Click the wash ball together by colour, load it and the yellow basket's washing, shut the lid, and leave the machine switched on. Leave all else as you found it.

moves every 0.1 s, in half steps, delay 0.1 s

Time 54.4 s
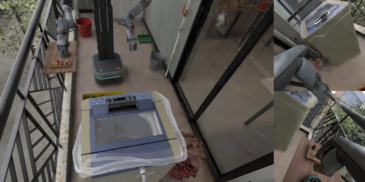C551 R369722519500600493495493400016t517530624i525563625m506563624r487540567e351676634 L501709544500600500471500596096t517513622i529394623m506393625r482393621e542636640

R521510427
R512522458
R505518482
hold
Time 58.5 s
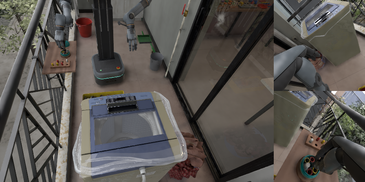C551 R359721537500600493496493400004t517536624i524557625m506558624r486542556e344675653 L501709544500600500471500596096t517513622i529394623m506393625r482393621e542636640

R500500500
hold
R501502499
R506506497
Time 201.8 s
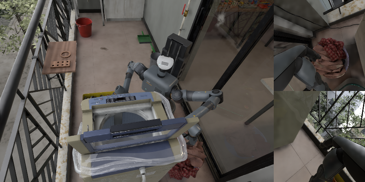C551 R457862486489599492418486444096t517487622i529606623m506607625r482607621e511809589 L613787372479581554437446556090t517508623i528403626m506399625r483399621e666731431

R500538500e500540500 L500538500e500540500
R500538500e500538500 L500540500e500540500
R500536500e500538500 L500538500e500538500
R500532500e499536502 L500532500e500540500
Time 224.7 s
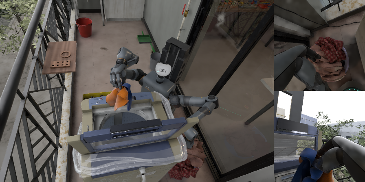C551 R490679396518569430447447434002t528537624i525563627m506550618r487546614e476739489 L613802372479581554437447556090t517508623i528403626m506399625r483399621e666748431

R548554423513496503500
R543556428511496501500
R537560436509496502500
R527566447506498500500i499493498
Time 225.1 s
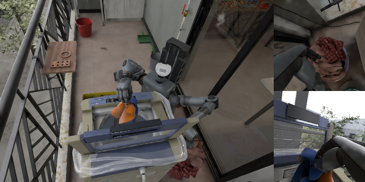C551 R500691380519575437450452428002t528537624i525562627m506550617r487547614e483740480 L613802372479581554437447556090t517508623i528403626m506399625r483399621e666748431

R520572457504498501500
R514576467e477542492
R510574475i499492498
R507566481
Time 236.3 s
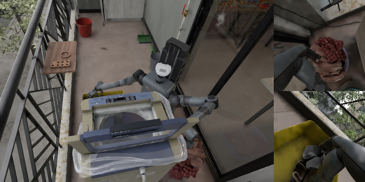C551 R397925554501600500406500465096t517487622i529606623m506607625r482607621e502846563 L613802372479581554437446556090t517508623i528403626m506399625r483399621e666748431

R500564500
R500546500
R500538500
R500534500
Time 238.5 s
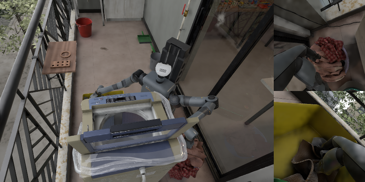C551 R397938554500600500406500465029t523532625i526576628m506578624r485577623e495846557 L613802372479581554437446556090t517508623i528403626m506399625r483399621e666748431

Rt502515496i499491499m500492498r501492499
Rt502512496i499491499m500492498r501492498
Rt501510496i499491499m500492498r501492498
Ri499491499m500493498r501492498
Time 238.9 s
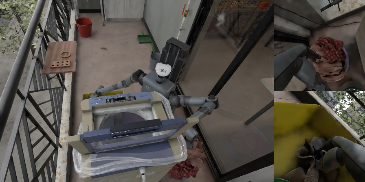C551 R397938554500600500406500465013t525541623i526571628m506570622r485569622e495846557 L613802372479581554437446556090t517508623i528403626m506399625r483399621e666748431

R502492499t501508497m500493498r501492498
R502468499i499491498m500493498r501492497
R500442500i499491498m500494498r501492497e532504518
R500424500i499491498m500494498r501492497
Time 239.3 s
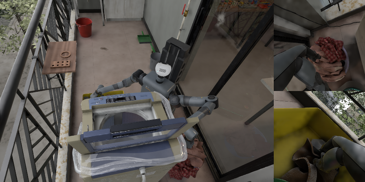C551 R397932554500600500406500465005t525543622i525566628m506563621r486560619e500847559 L613802372479581554437447556090t517508623i528403626m506399625r483399621e666748431

R500418500i499491498m500494498r501493497
R500416500m500494498r501493498
R499416498i499491498m500494498r501494498
R497416497m500494498r500494498
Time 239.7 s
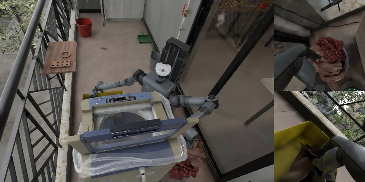C551 R398913554500600500406500465003t525542622i525564627m506559620r487552616e506846566 L613802372479581554437447556090t517508623i528403626m506399625r483399621e666748431

R497414495m500494498r500495498
R496406493m500494498r500496498
R495404489m500494497
R493400488499502498500m500494497
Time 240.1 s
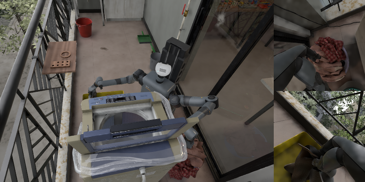C551 R397893552500600500406500465003t525540623i525563627m506557619r487547614e507843571 L613802372479581554437447556090t517508623i528403626m506399625r483399621e666748431

R493400488501502498500m500494497
R493402488
R493402488m500494497
R493400488
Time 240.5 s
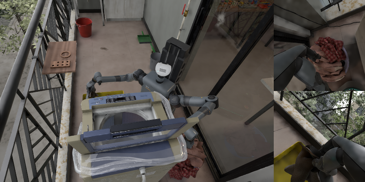C551 R395874550500600501406501466002t526540623i525563627m506555619r487546614e504840573 L613802372479581554437447556090t517508623i528403626m506399625r483399621e666748431

R494400487501500498500m500494497
R494400487
R493410489m500494497
R494428491
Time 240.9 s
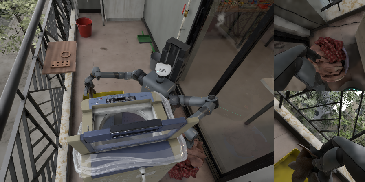C551 R394852547501600502406502466002t526540623i525563627m506554618r487546614e498835576 L613802372479581554437447556090t517508623i528403626m506399625r483399621e666748431

R497454495m500494497
R499480496
Rm500494497
hold
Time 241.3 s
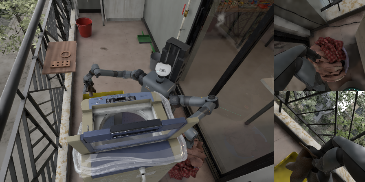C551 R393844546502600501406502466002t526539623i525563627m506553618r487546614e493831576 L613802372479581554437447556090t517508623i528403626m506399625r483399621e666748431

Rm500494497
hold
Rm500494497
hold
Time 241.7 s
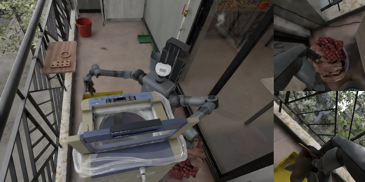C551 R393844546502600501406502466002t526539623i525563627m506553618r487546614e493831576 L613802372479581554437446556090t517508623i528403626m506399625r483399621e666748431

Rm500494497
hold
hold
Rm500494496
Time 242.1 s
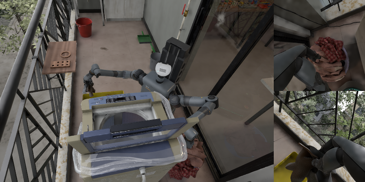C551 R393844546502600501406502466002t526539623i525563627m506552618r487546614e493831576 L613802372479581554437446556090t517508623i528403626m506399625r483399621e666748431

hold
hold
Rm500494497
hold
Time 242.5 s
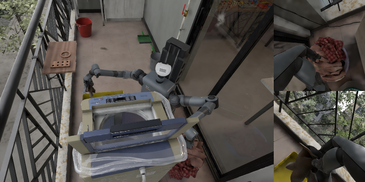C551 R393844546502600501406502466001t526539623i525563627m506552618r487546614e493831576 L613802372479581554437446556090t517508623i528403626m506399625r483399621e666748431

hold
Rm500494496
R500498500
R502484485498498501500
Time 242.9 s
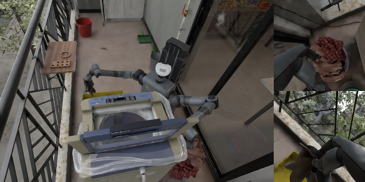C551 R393844546502600501406502466001t526539623i525563627m506551618r487546614e493831576 L613802372479581554437446556090t517508623i528403626m506399625r483399621e666748431

R507466463492494502500
R511448441486490504500m500494497
R512436428484488502500
R513432424482486503500
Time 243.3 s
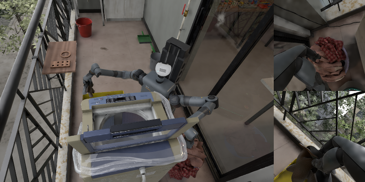C551 R395834534500600493408497460001t526539623i525563627m506551618r487546614e490831574 L613802372479581554437447556090t517508623i528403626m506399625r483399621e666748431

R515432424483486505500m500494496
R515430424482486503500
R515430424482488503500m500494496
R515432424482488503500
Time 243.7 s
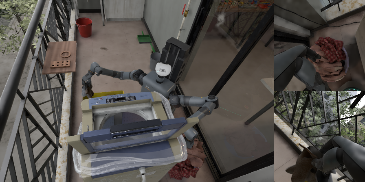C551 R398818516499598480413489452001t527539623i525562627m506550617r487546614e483829569 L613802372479581554437447556090t517508623i528403626m506399625r483399621e666748431

R513434424480486503500
R512432422480486503500
R513432424483486505500m500494497
R515430426483488505500
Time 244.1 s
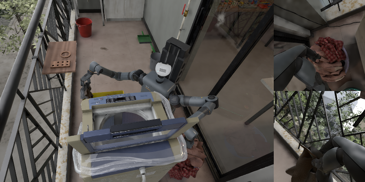C551 R401805501499595468418481446001t527539623i525562627m506550617r487546614e477828564 L613802372479581554437447556090t517508623i528403626m506399625r483399621e666748431

R518430427482488503500
R520428428482488503500m500494496
R521424432482488503500
R527422437484490502500
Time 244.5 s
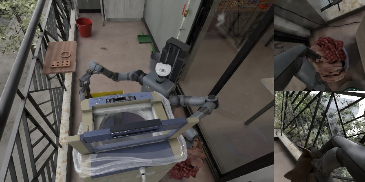C551 R405787483500589455425471441001t527539623i525562627m506549617r487546614e468822555 L613802372479581554437447556090t517508623i528403626m506399625r483399621e666748431

R528420441486492504500
R531418444486492504500
R534416448486492502500
R537416453488492501500
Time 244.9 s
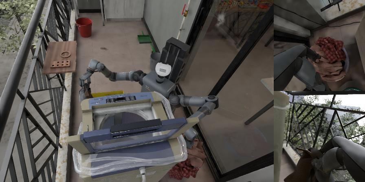C551 R411772471502585447429464440001t527539623i525562627m506549617r487546614e462816549 L613802372479581554437447556090t517508623i528403626m506399625r483399621e666748431

R538416457488494503500
R539414461490496503500
R542412462490496501500
R544410463490496501500
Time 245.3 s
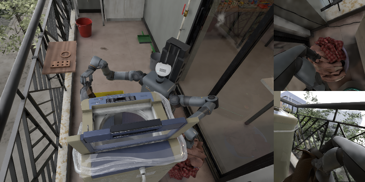C551 R421750460503580441432458440000t527539623i525562627m506549617r487546614e455802542 L613802372479581554437447556090t517508623i528403626m506399625r483399621e666748431

R542412464490496501500
R542412464490496501500
R544412463490494501500
R544412463490496503500
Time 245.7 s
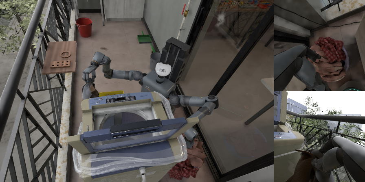C551 R430730452505576436434454440000t527539623i525562627m506549617r487546614e452788535 L613802372479581554437447556090t517508623i528403626m506399625r483399621e666748431

R542414464490496503500
R542412464490496501500
R542412464488496501500
R544412463488496501500
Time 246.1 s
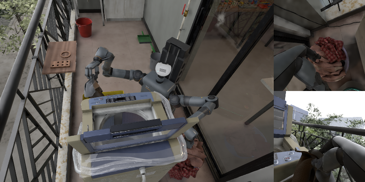C551 R439714445506573431436450441000t527539623i525562627m506549617r487546614e451777528 L613802372479581554437447556090t517508623i528403626m506399625r483399621e666748431

R544412463490496501500
R544412463490496503500
R542412464490496503500
R544412463490496501500
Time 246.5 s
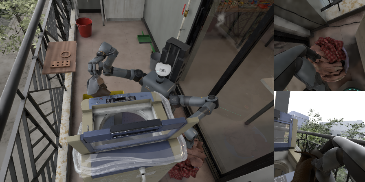C551 R448694436508568427439445443000t528539623i525562627m506549617r487546614e454763518 L613802372479581554437447556090t517508623i528403626m506399625r483399621e666748431

R544414461490496501500
R548418456490494503500
R553426451492494502500
R559442441494494502500
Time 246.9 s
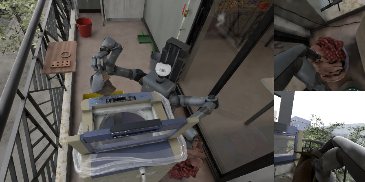C551 R460674425511563423442441444000t528539623i525562627m506549617r487546614e464745504 L613802372479581554437447556090t517508623i528403626m506399625r483399621e666748431

R562458432499494502500
R565484425502494501500
R566508422504492501500
R562528421509492502500
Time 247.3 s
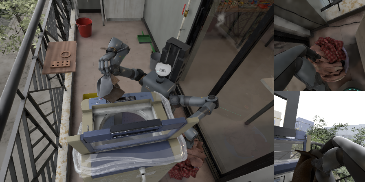C551 R474670409515565425446442439000t528539623i525562627m506549616r487546614e473738493 L613802372479581554437447556090t517508623i528403626m506399625r483399621e666748431

R557542425511492503500
R555550427511492503500
R553556428511494501500
R552558430511494501500
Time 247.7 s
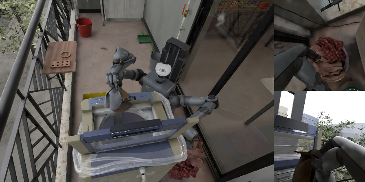C551 R487680393517571432450447432000t528539623i525562627m506548616r487546614e478739485 L613802372479581554437447556090t517508623i528403626m506399625r483399621e666748431

R551560435511492501500e515514471
R543560443508494500500e508518477
R537562451506496500500
R532566456
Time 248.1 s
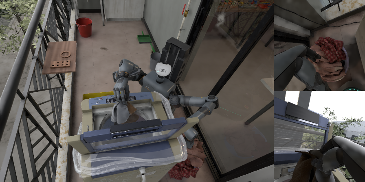C551 R497694380519576438454451426000t528538623i525561627m506548616r487546614e481744479 L613802372479581554437447556090t517508623i528403626m506399625r483399621e666748431

R529566461
R526570464
R524570467502498499500
R521564472
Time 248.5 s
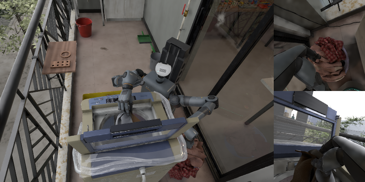C551 R503709372520576439454452425000t528538623i525561627m506548616r487546614e479753475 L613802372479581554437446556090t517508623i528403626m506399625r483399621e666748431

R519554476500500500500
R509532487
hold
hold
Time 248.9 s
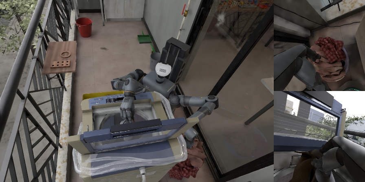C551 R505717369520576439454452425000t528538623i525561627m506548616r487546614e478758474 L613802372479581554437446556090t517508623i528403626m506399625r483399621e666748431

hold
hold
hold
hold
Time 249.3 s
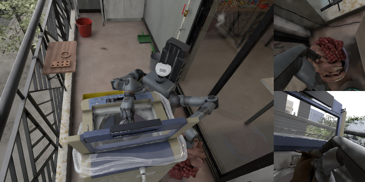C551 R505717369520576439454452425000t528538623i525561627m506548616r487546614e478758474 L613802372479581554437446556090t517508623i528403626m506399625r483399621e666748431

R498498501
hold
hold
hold
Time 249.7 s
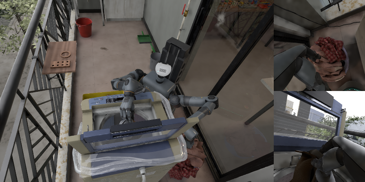C551 R505717369520576439454452425000t528538623i525561627m506548616r487546614e478758474 L613802372479581554437446556090t517508623i528403626m506399625r483399621e666748431

hold
hold
hold
hold
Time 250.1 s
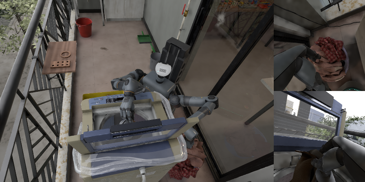C551 R505717369520576439454452425000t528538623i525561627m506548616r487546614e478758474 L613802372479581554437446556090t517508623i528403626m506399625r483399621e666748431

hold
Rt495491500i500504500m500507504r499507504
Rt494487502
Rt494484502i501509501m500507504r499507504
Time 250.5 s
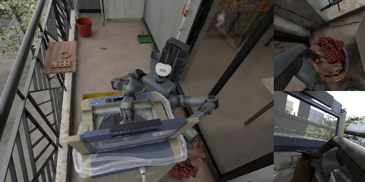C551 R505717369520576439454452425008t525533624i525563627m506552619r487551617e478758474 L613802372479581554437446556090t517508623i528403626m506399625r483399621e666748431

Rt496480502i501509501m500508504r499508503
Rt497480501i501509501m500508504r499508503
Rt497480500i501509501m500508504r499508503
Rt498484499i501509500m500508503r499508503
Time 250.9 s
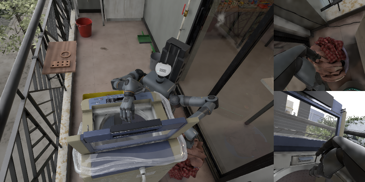C551 R505717369520576439454452425041t520510626i526574628m506562623r486560620e478758474 L613802372479581554437446556090t517508623i528403626m506399625r483399621e666748431

Rt498486498i501509500m500508503r499508502
Rt498488498i501509500m500508503r499508502
Rt499490498i501509499m500509502r499508502
Rt499492498i501509499m500509502r499509502
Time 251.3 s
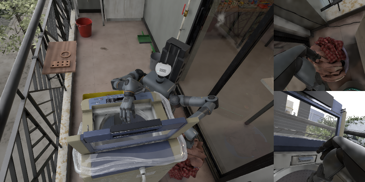C551 R505717369520576439454452425068t518494624i527587628m506571627r485570623e478758474 L613802372479581554437446556090t517508623i528403626m506399625r483399621e666748431

Rt499493498i501507499m500509502r499509501
Ri500505499m500509501r499509501
Ri501505499m500508501r499509501
Ri501507498m500507500r499509500
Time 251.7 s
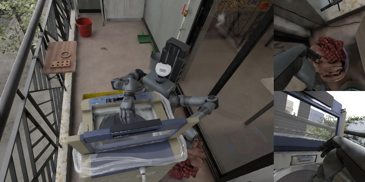C551 R505717369520576439454452425082t517488622i528591627m506582629r484581625e478758474 L613802372479581554437446556090t517508623i528403626m506399625r483399621e666748431

R500492500i501509498m500507500r499509500e497488503 L500492500e500490500
R500480500i501509498m500507499r499509500e497476503 L500478500e500478500
R501464502i501506498m500507499r499509499e499464502 L500466500e500464500
R501454502i501506498m500506499r499509499e502456499 L500456500e500458500
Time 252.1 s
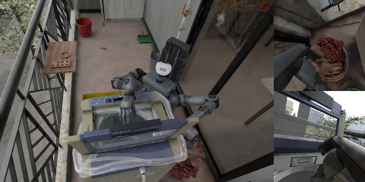C551 R505714369520576439454452425091t517487622i529601625m506590628r484591625e477755474 L613798372479581554437446556090t517508623i528403626m506399625r483399621e666746431

R500446500m500507499r499508499e504448499 L500446500e500456500
R500448500m500507499r499508498e504450499 L500446500e500456500
R498454501m500507499r499507498e502456499 L500452500e500456500
R498458501m500506498r499506498e500458500 L500458500e500456500
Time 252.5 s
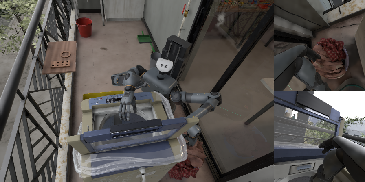C551 R505701369520577439454452425096t517487622i529605624m506599627r483602623e478742474 L613786372479581554437446556090t517508623i528403626m506399625r483399621e666734431

R500456500m500506498r499505498e500456500 L500458500e500456500
R501456502m500506498e500456500 L501458502e500456500
R501458502e500458500 L500456500e500458500
R500460500e500460500 L500458500e500460500
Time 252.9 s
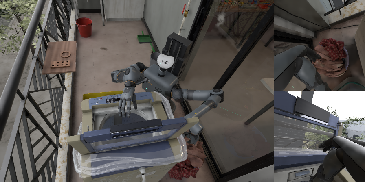C551 R505693369520577439454452425096t517487622i529605624m506605625r482606621e478735474 L613778372479581554437446556090t517508623i528403626m506399625r483399621e666726431

R500462500e500460500 L498462501e500460500
R500468500e496466501 L500470500e500460500
R498480501e494476502 L500480500e500468500
hold
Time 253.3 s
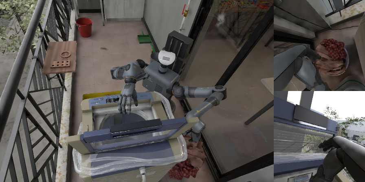C551 R505685369520576439454452425096t517487622i529605624m506607625r482607621e477725474 L613770372479581554437446556090t517508623i528403626m506399625r483399621e666716431

hold
R502500499
hold
hold
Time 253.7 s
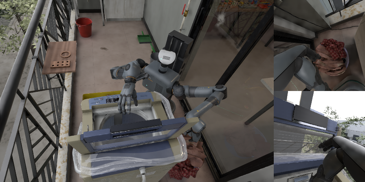C551 R505685369520576439454452425096t517487622i529605624m506607625r482607621e477725474 L613770372479581554437446556090t517508623i528403626m506399625r483399621e666716431

R484506525
R468512550501500498500
R453518573500500494500
R448522584500498494500
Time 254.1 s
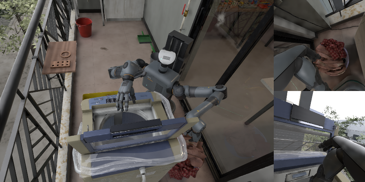C551 R500687376521576439453452425096t517487622i529605624m506607625r482607621e473728477 L613770372479581554437446556090t517508623i528403626m506399625r483399621e666716431

R445524589500498494500
R443524590503500495500
R443530588503500495500e455538572
R442534586502498493500e460542575
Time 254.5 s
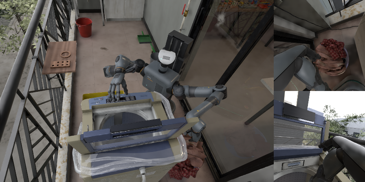C551 R487693397524575438451454425096t517487622i529605624m506607625r482607621e459741494 L613770372479581554437446556090t517508623i528403626m506399625r483399621e666716431

R439540582504500493500
R440544576505500495500
R441550572505500495500
R440554570506502492500
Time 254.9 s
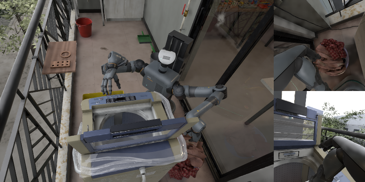C551 R476701413527575440450458425096t517487622i529605624m506607625r482607621e453749506 L613770372479581554437446556090t517508623i528403626m506399625r483399621e666716431

R437560566507502494500
R437564560507502494500
R438568556507504494500
R440570555507504494500
